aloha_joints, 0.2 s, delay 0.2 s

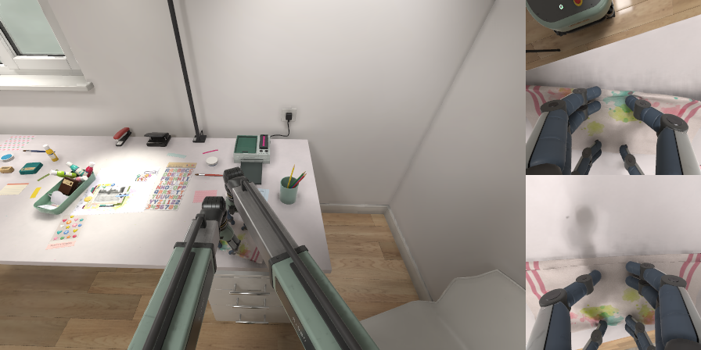R joints -25 81 266 1 -84 134, 648 119 758, -5 -1 -100, -32 -95 3, 34, tips 0 -26 145, 12 25 146, -12 25 147. L joints -1 78 71 2 -75 -109, 541 156 757, 5 -4 -100, 32 95 -2, 34, tips 0 26 145, 12 -25 146, -12 -25 147. Torso joints 597. Camera 42 2 1575, 74 2 -67, 3 -100 0
[-0.011, 1.353, 0.071, 0.039, -1.306, -1.899, 0.27, 0.000, 0.026, 0.145, 0.012, -0.025, 0.146, -0.012, -0.025, 0.147, -0.443, 1.416, 0.266, 0.016, -1.470, 2.337, 0.27, 0.000, -0.026, 0.145, 0.012, 0.025, 0.146, -0.012, 0.025, 0.147, 0.597]

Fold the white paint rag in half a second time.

[-0.010, 1.348, 0.072, 0.041, -1.308, -1.901, 0.20, 0.000, 0.022, 0.146, 0.012, -0.021, 0.147, -0.012, -0.019, 0.147, -0.443, 1.412, 0.267, 0.018, -1.468, 2.336, 0.19, 0.000, -0.021, 0.145, 0.012, 0.020, 0.146, -0.012, 0.019, 0.147, 0.596]
